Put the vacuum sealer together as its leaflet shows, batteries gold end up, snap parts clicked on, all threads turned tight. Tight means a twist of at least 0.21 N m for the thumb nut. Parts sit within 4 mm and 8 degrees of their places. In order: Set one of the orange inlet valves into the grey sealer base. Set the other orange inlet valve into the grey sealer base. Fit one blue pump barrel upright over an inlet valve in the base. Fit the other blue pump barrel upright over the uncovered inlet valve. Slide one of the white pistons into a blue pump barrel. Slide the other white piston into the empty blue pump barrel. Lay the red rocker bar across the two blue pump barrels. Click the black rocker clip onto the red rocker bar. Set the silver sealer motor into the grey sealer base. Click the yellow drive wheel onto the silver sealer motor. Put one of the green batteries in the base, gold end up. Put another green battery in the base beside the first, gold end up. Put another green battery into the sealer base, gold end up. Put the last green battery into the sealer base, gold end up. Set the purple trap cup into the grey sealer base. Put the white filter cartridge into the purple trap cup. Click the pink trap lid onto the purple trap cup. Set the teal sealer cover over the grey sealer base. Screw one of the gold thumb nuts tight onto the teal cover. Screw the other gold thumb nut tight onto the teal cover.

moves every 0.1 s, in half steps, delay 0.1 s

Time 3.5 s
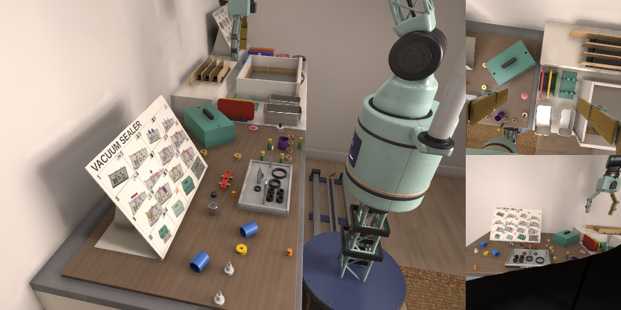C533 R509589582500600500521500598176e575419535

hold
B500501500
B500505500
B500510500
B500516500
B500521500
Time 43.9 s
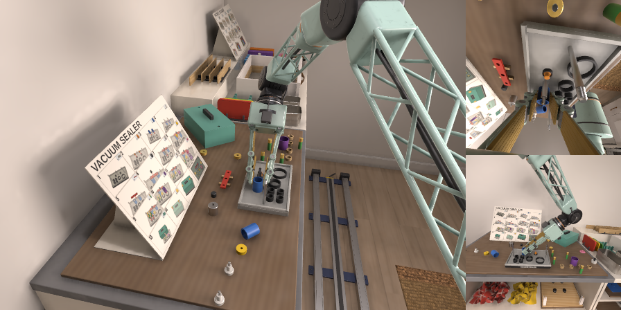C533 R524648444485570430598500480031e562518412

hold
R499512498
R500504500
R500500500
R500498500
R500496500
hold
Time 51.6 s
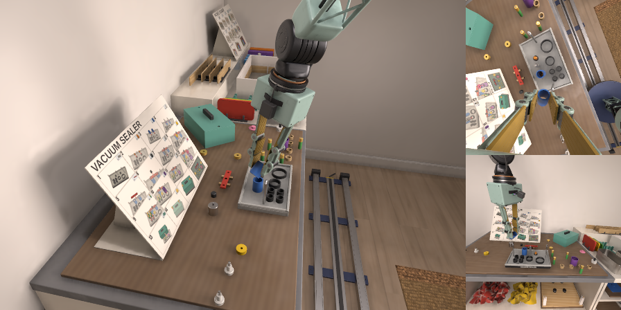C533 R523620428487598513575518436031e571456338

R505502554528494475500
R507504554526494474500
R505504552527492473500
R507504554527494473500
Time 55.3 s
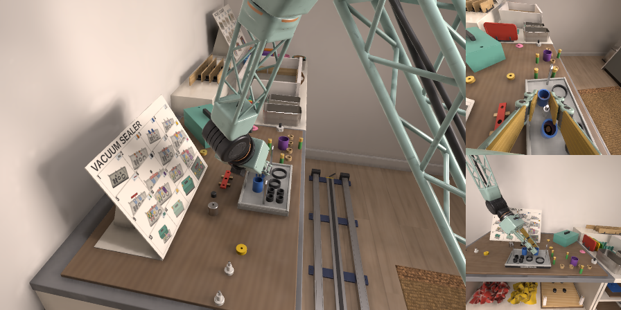C533 R526647456533570563589500455031e532482362

R503526505
hold
hold
hold
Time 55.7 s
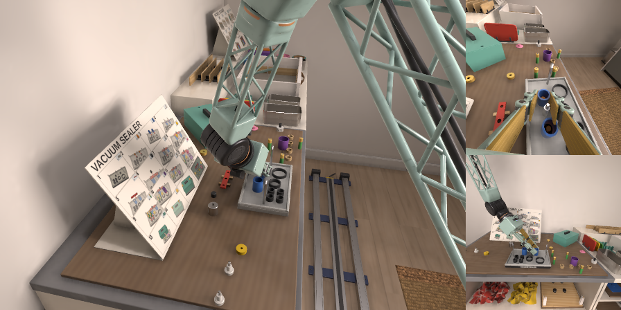C533 R525648456533569564589499455031e530483362

R503514505
R501504502497500503500
R501500502
R501498502
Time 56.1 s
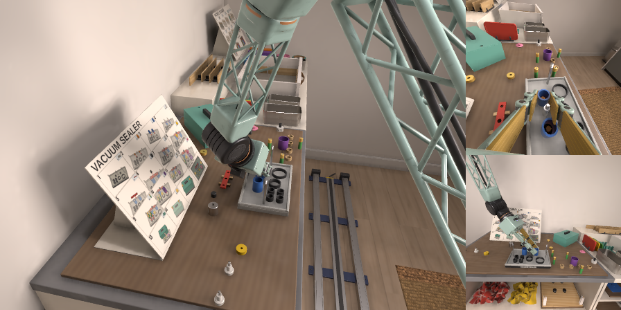C533 R526648456532570563589500455031e532482362

hold
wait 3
R502500501500500500511
hold
hold
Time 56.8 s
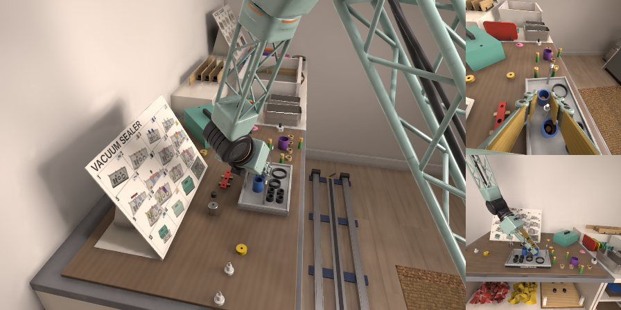C533 R526647456532571563589500455033e532482362

R500502500
hold
hold
hold
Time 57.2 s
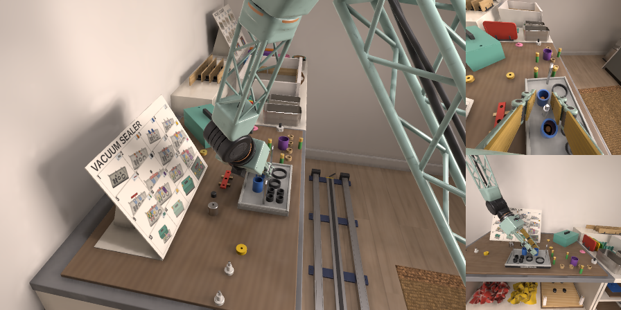C533 R526648456532571563589500455043e532482362

R500486500
R500468500
R500440500
R498418499500500500479
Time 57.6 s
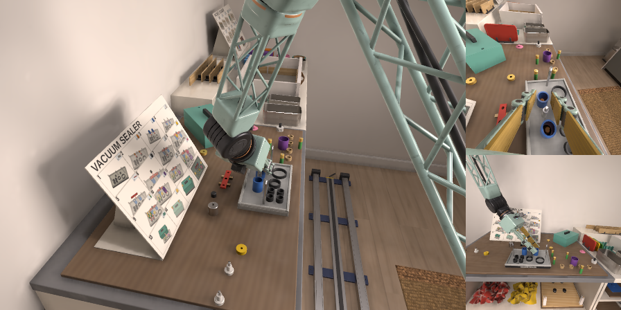C533 R526641456532571563589500455043e535478358

R497412489495500503500
R492422472491500503500
R484448441488500507500
R476470407483500507500
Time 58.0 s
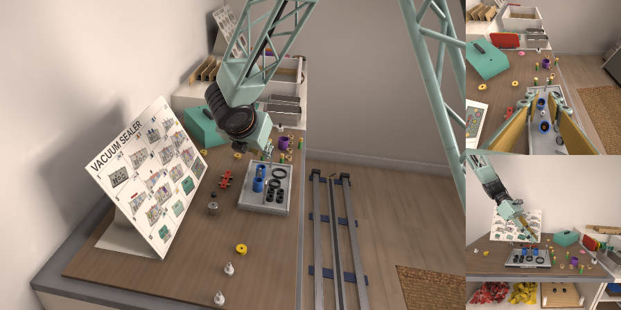C533 R524626450529575559589500455022e544467346

R472488385478502510500
R466498377473502513500
R466504375471502514500
R465504373468500516500
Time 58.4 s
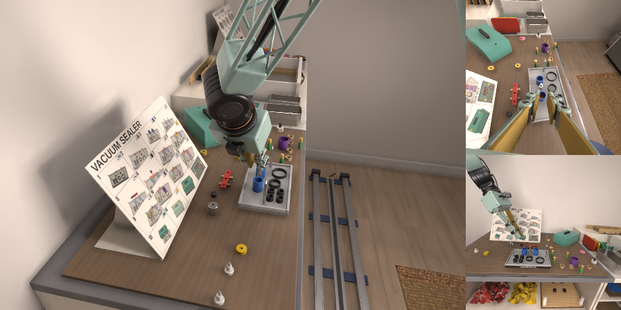C533 R517624425523585548589501455022e549460332

R467504373464500514500
R467504373464500516500
R465504373464502516500
R465504373464502516500
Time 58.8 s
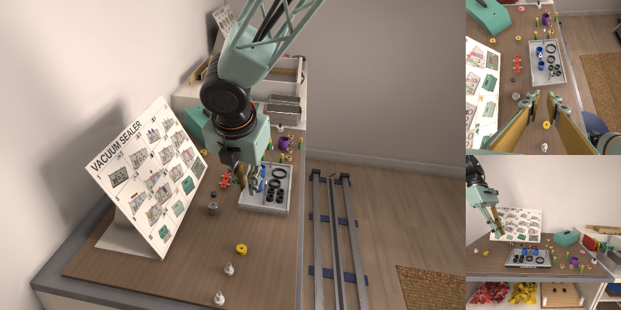C533 R511624403515594532590501455022e554456324

R465506373464500514500
R470510378467500513500
R473528396471500512500
R479548423476500512500
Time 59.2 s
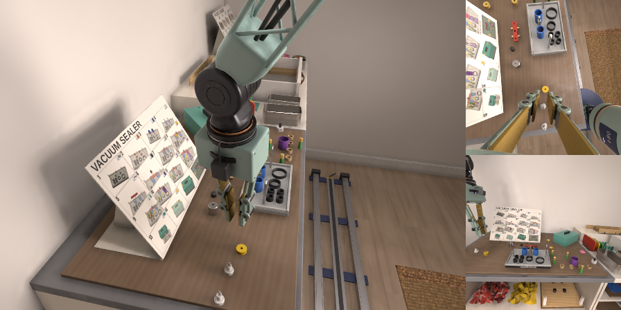C533 R504625377506599513589501455022e558452316

R490570457479500508500
R497580480481502507500
R501570496
R502548499
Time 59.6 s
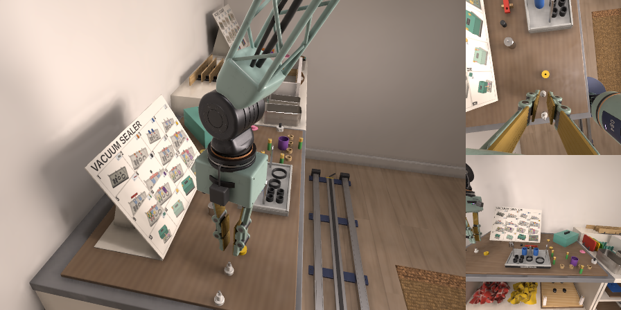C533 R502641369501600501589499455022e550457325

R501522498
R500512500
hold
hold
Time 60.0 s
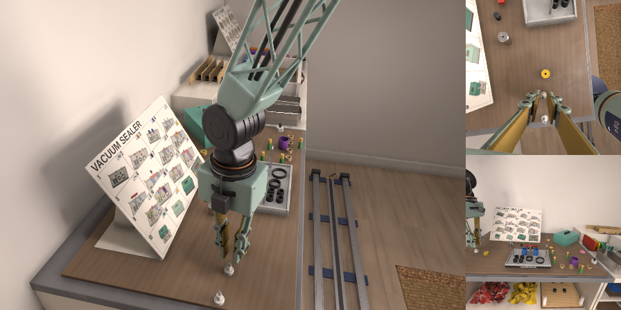C533 R503644369501600500589500455022e548459327

hold
R500510500
R500520500
R500524500
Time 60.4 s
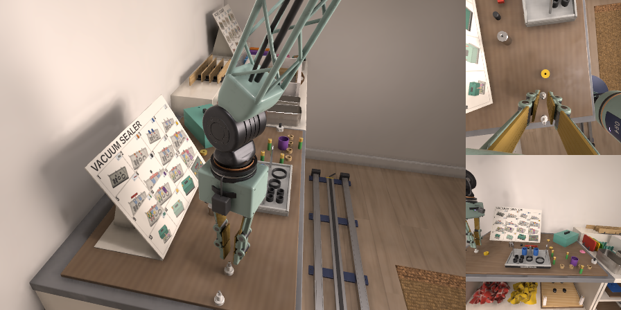C533 R503645369500600500589500455022e547459328

R500522500
R500516500
R500510500
hold
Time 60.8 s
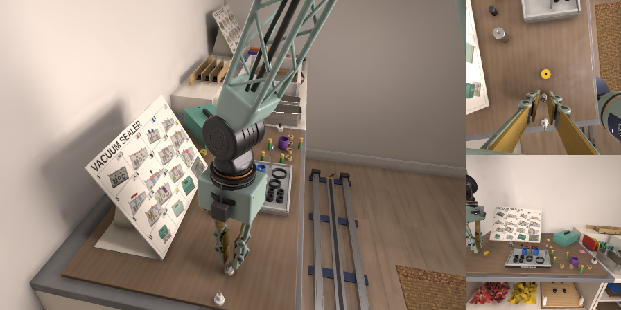C533 R502649369501600500589500455022e544461331

R500500500499500502478
hold
hold
hold
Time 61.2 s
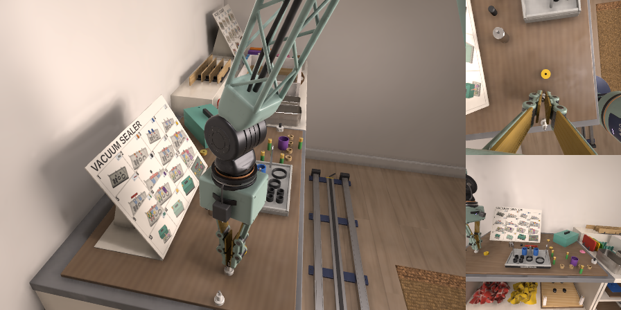C533 R502649369500600500589500455005e544461331

hold
hold
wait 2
R500488500
R500472500
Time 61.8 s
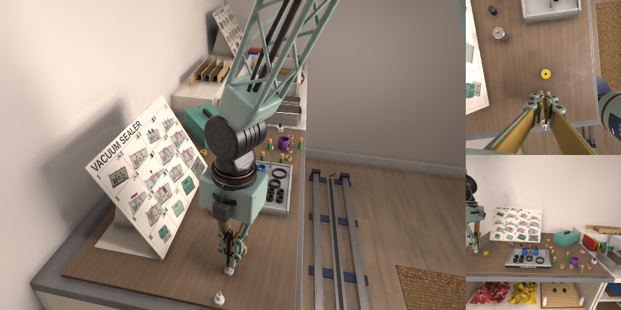C533 R502649369500600500589500455004e544461331

R500460508
R499458525
R497462558
R499466587
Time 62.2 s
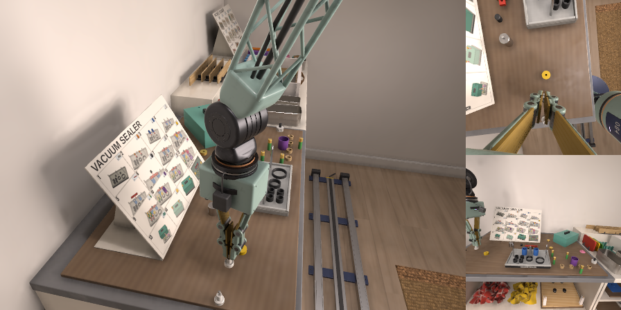C533 R502641372499600500589501455004e550458328

R498474612
R501478623
R508478626
R517480624
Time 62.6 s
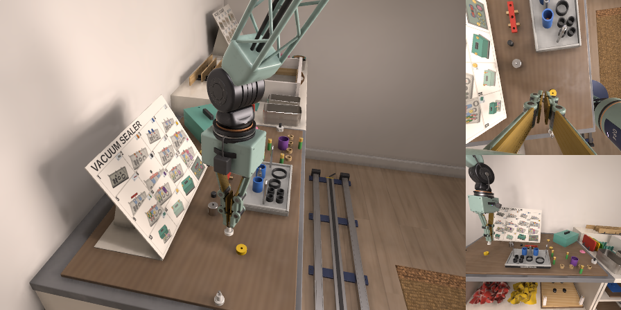C533 R502635395499600498589500455004e552462339

R531478620
R542478619
R555478615
R564478609
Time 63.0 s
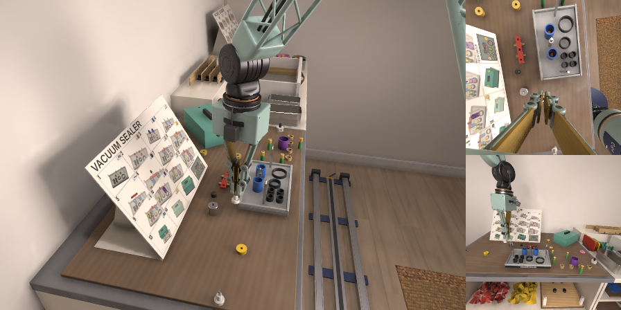C533 R509630420499600498589500455004e557465350

R566484599
R560488587
R545500566
R529514542
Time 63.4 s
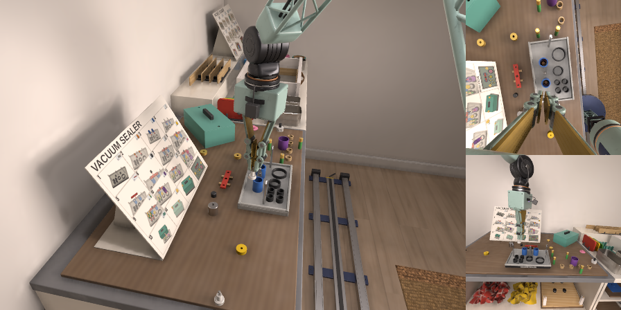C533 R522627439498600498589501455004e563468359

R513526520
R504528507
R500522500
R501516498
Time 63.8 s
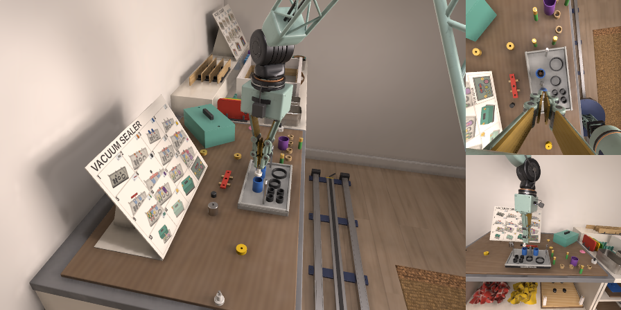C533 R524631444500600500589500455004e562470362

R498510499
R500506500
R500502500
hold
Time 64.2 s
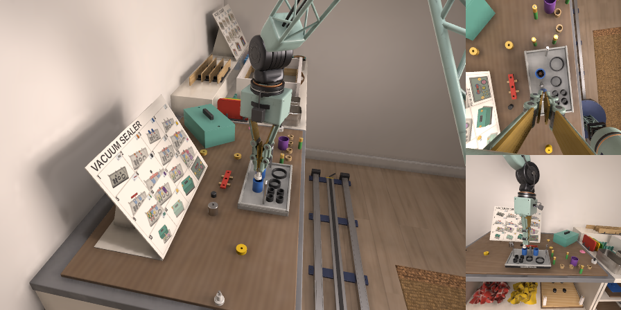C533 R524633443500600500589500455004e561471363

hold
R500504500
R500506500
R500508500
R500506500
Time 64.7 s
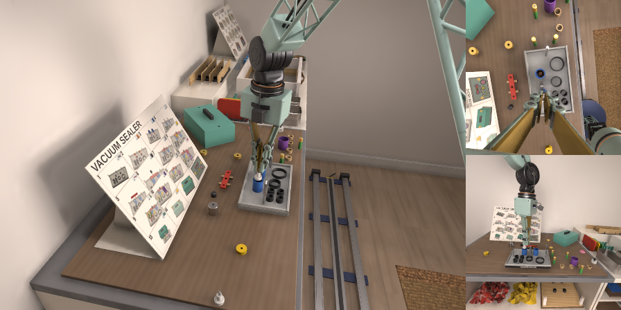C533 R524634443500600500589500455004e561471363

R500508500
R500510500
hold
hold
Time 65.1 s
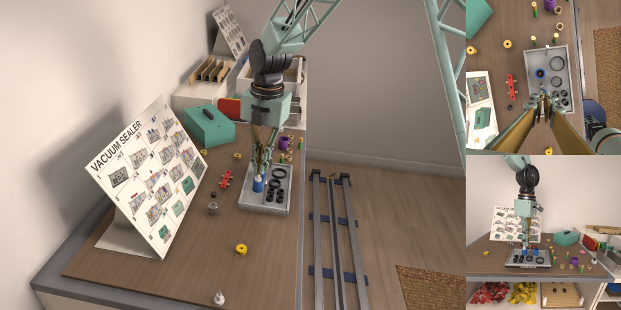C533 R524636443500600500589500455004e561472364

hold
hold
R500508500
R500516500
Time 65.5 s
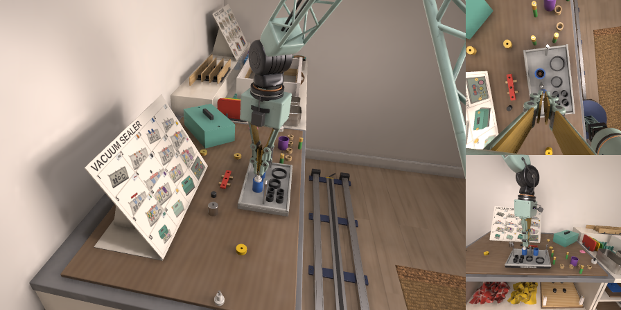C533 R524636443500600500589500455004e561472364

R499522502
R500520500
R500514500
R500508500500500500510
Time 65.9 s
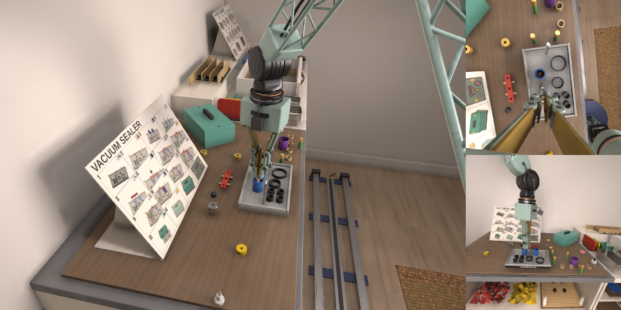C533 R524640444500600500589500455004e560474367

R500502500500500500509
hold
hold
hold
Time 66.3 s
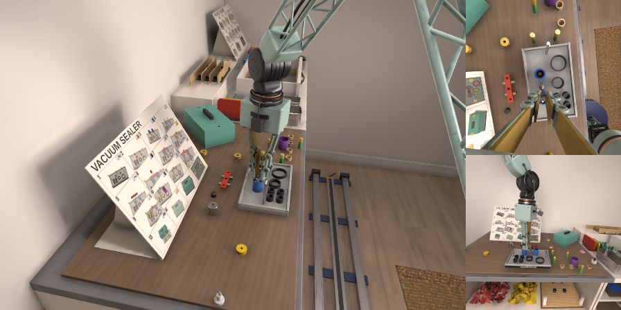C533 R524641444500600500589500455015e560474367

hold
R500488500
R500472500500500500507
R501444498
R499428496
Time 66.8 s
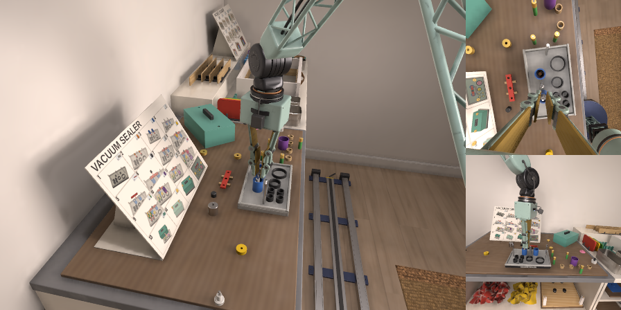C533 R524637443500600500589500455015e560473365

R495424482
R489440461
R479462429
R471478402
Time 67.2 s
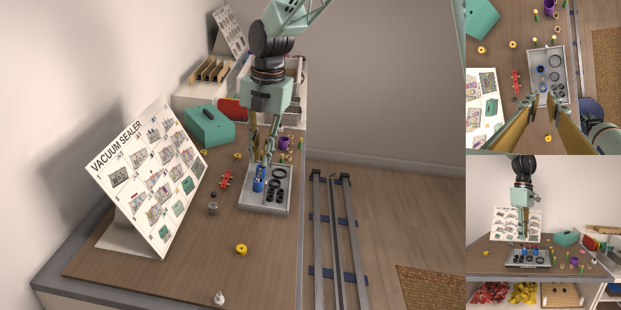C533 R522622436500600501589501455022e564464352

R465492385
R466496383
R466500383
R467500381
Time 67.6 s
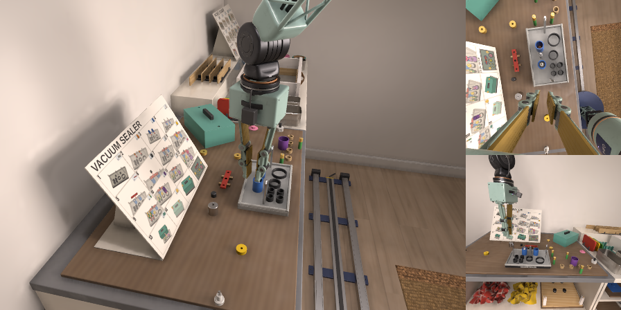C533 R515621412500600502589501455022e563457336

R465500381
R465500381
R465500381496498501500
R467500381
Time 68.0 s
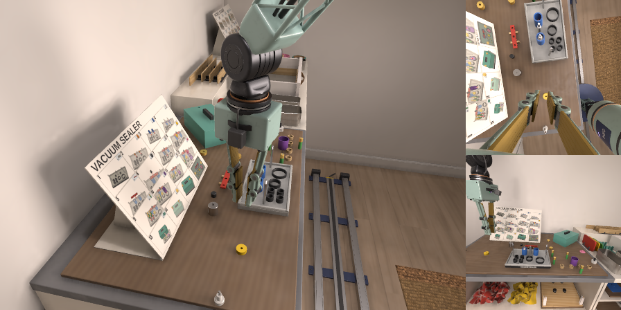C533 R508621387501600502589501455022e562453322

R465500381
R464502383
R465508385
R469518393
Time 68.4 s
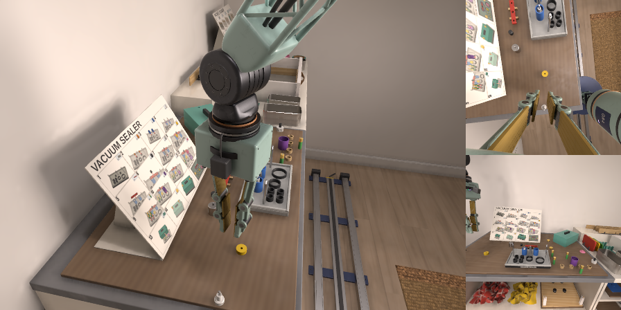C533 R501621362501600503589501455022e562450310

R477542418
R485564445
R493582475
R496584493
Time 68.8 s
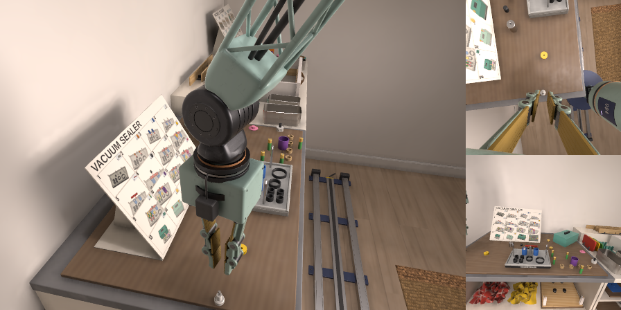C533 R497633350501600502589500455022e554452310

R499568502
R500542500
R502520499
R500510500
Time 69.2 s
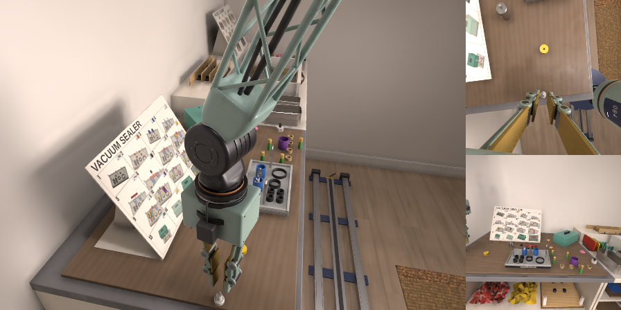C533 R497643350500600500589500455022e546456316

hold
hold
R500500500
hold
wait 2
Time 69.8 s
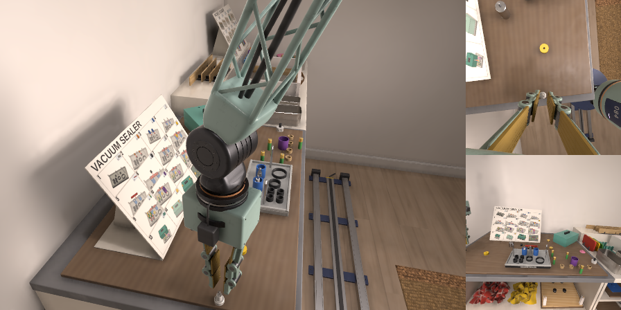C533 R497644350500600500589500455022e545457317

R500510500
R500518500
R500524500
R500522500
R500516500
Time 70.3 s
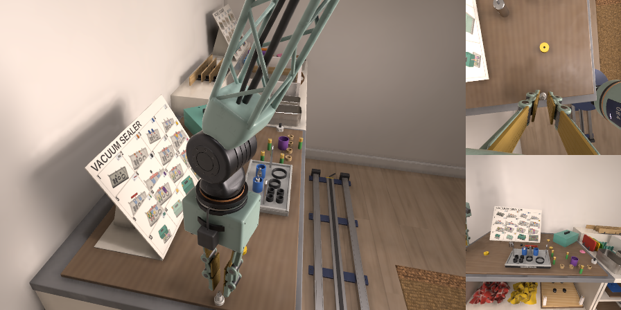C533 R497648350500600500589500455022e542459319

R500508500
hold
R500502500500500500478
hold
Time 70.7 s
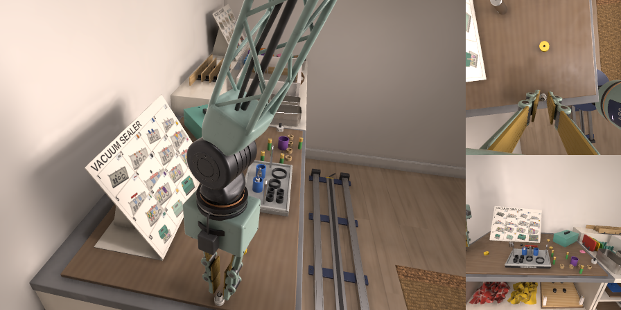C533 R497649350500600500589500455022e541459320

hold
hold
hold
hold
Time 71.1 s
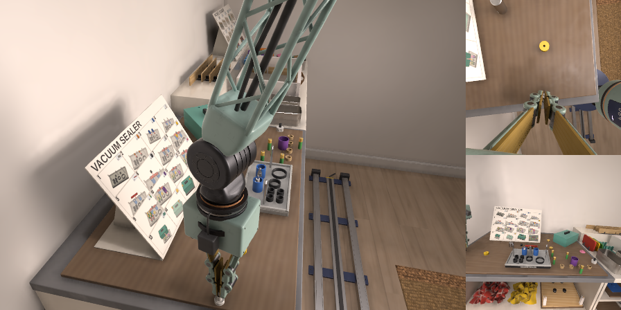C533 R497649350500600500589500455004e541459320

hold
hold
R500486500
R500468500
R500436500
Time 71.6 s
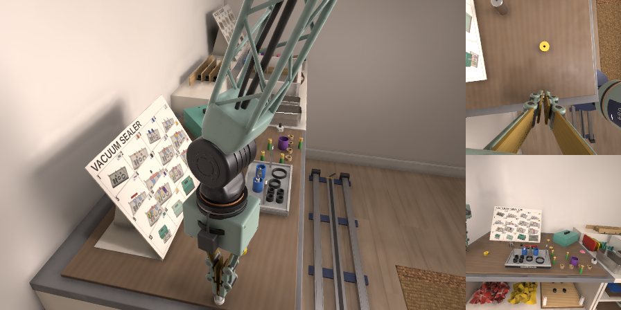C533 R497648350500600500589500455004e541459320

R501414504
R505404518
R511414539
R518442574
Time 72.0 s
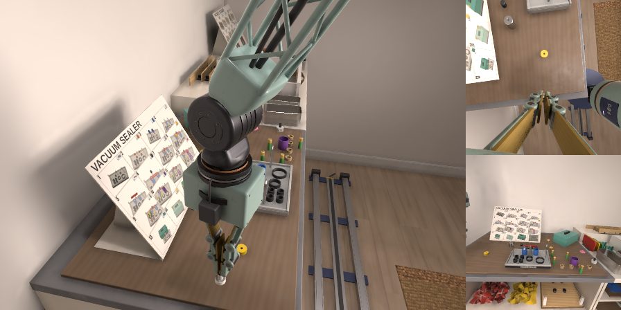C533 R498630352499600501589501455004e555452311

R528470602
R532492622
R537498628
R536502630
